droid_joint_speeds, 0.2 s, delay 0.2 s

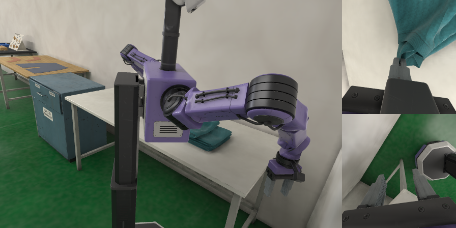R joints 143 54 16 118 -58 -64 -31, 430 -322 173, 0 -1 -100, -100 1 0, 56. L joints 67 136 63 108 -83 -17 -80, 152 686 89, 40 29 -87, -68 -54 -50, 3. Torso joints 830. Base. Camera -84 -873 696, 17 91 -38, 98 -15 9

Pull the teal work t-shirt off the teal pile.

[0.00, -0.01, 0.01, 0.00, 0.01, 0.00, 0.01, 0.40, 0.02, 0.10, -0.06, 0.00, 0.02, 0.05, -0.09, 0.99, 0.000, -0.013, 0.000, -0.08]
